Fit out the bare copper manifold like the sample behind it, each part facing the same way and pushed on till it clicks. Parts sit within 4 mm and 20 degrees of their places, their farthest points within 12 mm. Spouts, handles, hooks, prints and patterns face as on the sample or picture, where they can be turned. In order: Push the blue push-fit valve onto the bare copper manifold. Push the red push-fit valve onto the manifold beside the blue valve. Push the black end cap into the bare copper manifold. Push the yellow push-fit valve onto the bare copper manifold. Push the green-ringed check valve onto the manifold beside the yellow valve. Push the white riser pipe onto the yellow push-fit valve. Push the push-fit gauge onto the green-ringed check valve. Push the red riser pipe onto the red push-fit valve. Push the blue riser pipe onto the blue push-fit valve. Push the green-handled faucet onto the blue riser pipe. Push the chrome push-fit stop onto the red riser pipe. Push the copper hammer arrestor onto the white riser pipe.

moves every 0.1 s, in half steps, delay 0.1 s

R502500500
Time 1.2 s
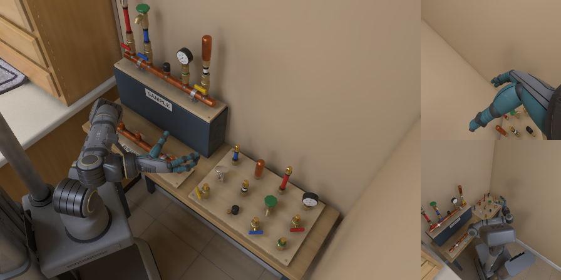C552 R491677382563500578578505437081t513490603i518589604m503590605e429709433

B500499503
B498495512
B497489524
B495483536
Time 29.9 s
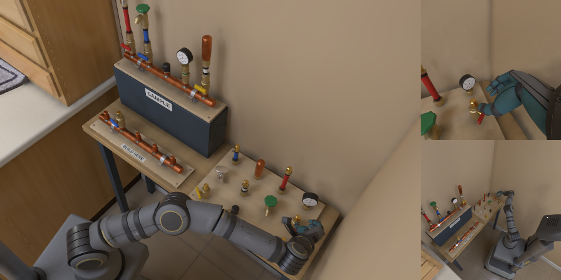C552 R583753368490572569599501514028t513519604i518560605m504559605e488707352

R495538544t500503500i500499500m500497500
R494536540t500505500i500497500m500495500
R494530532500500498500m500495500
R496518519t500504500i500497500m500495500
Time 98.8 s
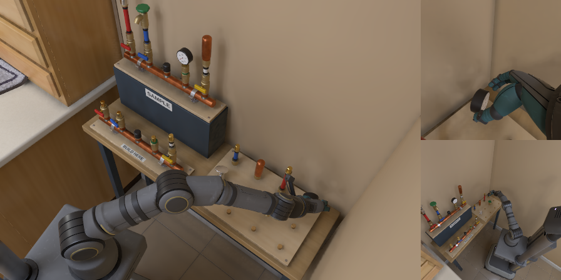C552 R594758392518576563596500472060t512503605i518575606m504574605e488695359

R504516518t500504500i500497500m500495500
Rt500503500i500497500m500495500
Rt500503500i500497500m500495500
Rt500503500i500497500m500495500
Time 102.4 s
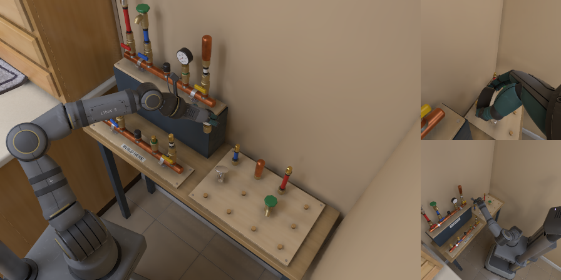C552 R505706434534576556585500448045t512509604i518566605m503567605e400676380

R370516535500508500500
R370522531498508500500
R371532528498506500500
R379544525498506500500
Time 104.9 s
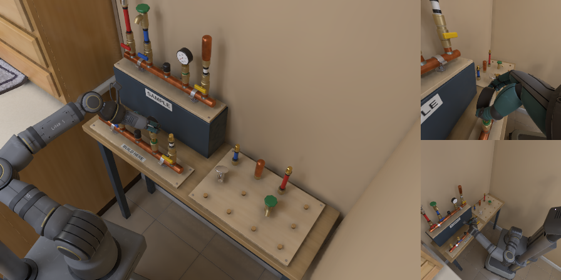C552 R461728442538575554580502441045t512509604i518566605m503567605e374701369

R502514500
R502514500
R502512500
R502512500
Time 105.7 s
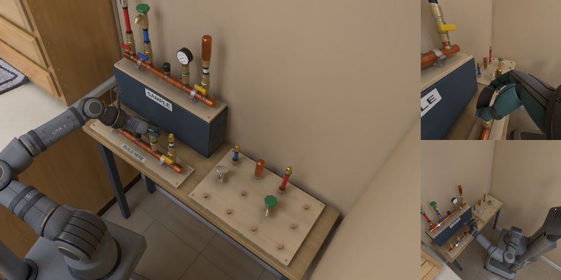C552 R461733443538574555581503441045t512509604i518566605m503567605e373703369

R502510500
R502508500
hold
hold
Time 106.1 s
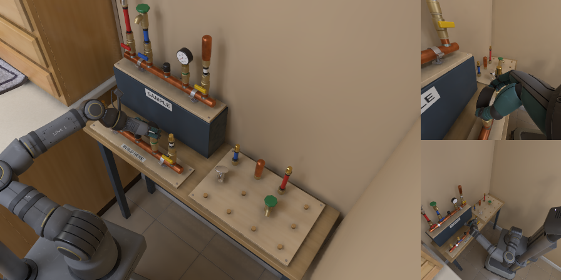C552 R461734442538574555581503441045t514509605i518566605m503567605e373703369

hold
R502508502t501536490i500478494m500488497
R503512504t503547482i499470490m500484496
R502518502t503547481m500484496
R502522502t503548480i498469489m500482495
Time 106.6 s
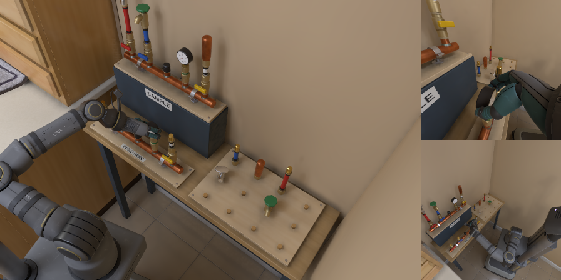C552 R461734442538574556581503441044t515510604i518566605m503566605e373704369

R502526502
R503528504t503548480m501482495
R503530505
R503532505
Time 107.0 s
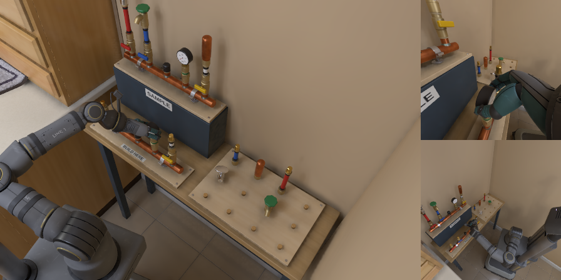C552 R461735442538573556581502442044t517510605i517567605m503566605e372704368

R503500504498500502500
hold
hold
hold
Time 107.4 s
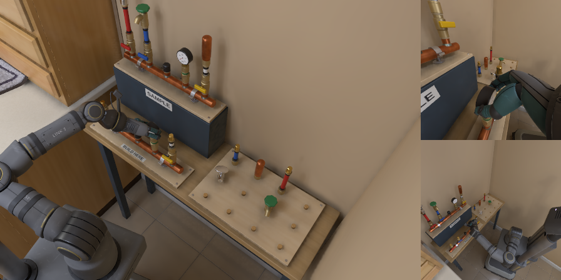C552 R461734442538574556581502442044t515510605i516566605m503566605e372704368

R503504504500502502500
hold
R503504504499502504500
R502498502499502504500
R502494502
R502494502
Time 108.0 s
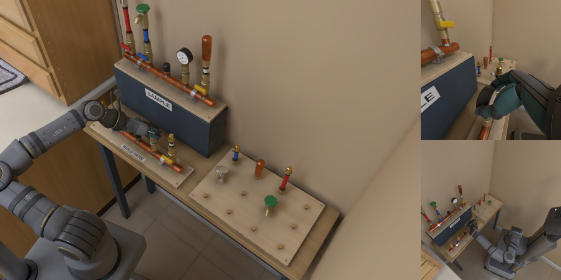C552 R461734442538574555581503441044t515510605i516566605m503566605e373703369

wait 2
R502498502t504533491i501478495m501487497
R502500502t501508500i501495500m500497500
Rt500499500i500501500m500501500
Rt500499500i499501500m500501500
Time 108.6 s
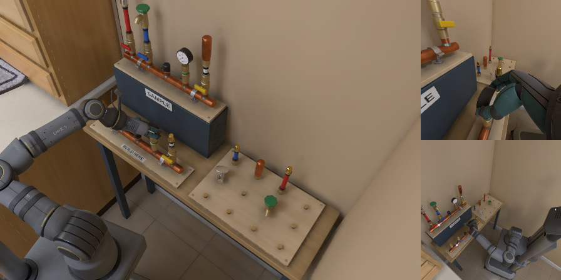C552 R461734442538575555581503441047t513508605i516568605m502568606e373703369

Rt500499500i499502500m500502500
Rt501498500i500502500m500502500
Rt501494499i501506500m501506500
Rt500493499i501510500m501509499
Rt499496500i502507500m501506500
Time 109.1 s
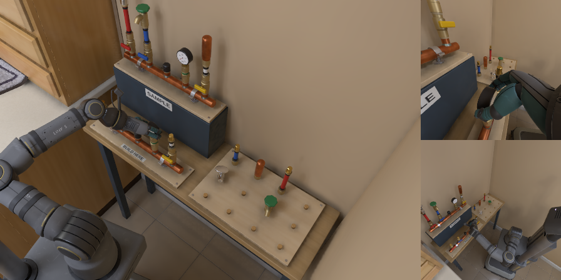C552 R461734443537575555581503441053t514506605i516571605m502571606e373703369

R501496496t499498500m501503500
R492480483
R485462464i500499500
R495454436i500499500
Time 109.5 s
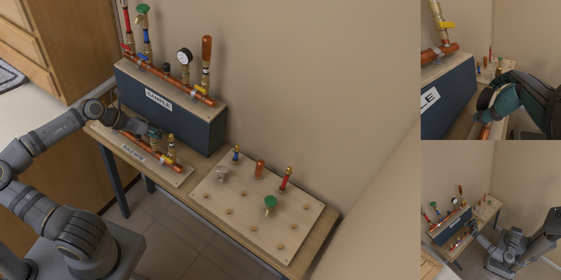C552 R460732441537575555581503441064t513501604i517578605m503577605e372702366

R519456414500498500500t500504500i500497500m500497500
R555474407t500510500i500492500m500492500
R582496414500496500500t500513500i500487500m500488500
R603514424500496498500t500513500i500488500m500488500
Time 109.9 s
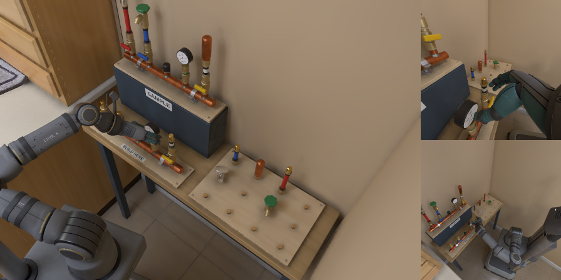C552 R464726427536574556582504442053t513507604i517572605m503572606e371696358

R613524432500496498500t500501500i500498500m500497500
R618528439500496498500t500506500i500497500m500498500
R620530447500496498500t500499500m500497500
R623532452500496498500t500503500i500495500m500494500
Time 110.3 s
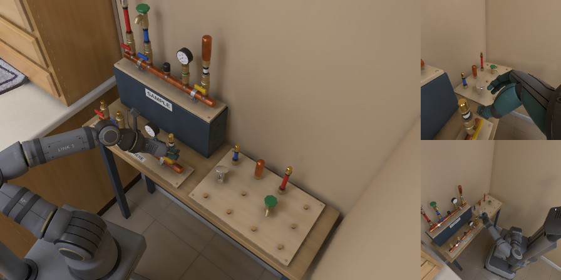C552 R483730415535574557583503445037t513515604i517565605m503565606e379685363

R624532456500496498500i500499500m500499500
R624534458500496498500t501510499i500494499m500497499
R625536462502494498500t500501500i500498500m500498500
R628536466502494498500t500503500i500497500m500497500
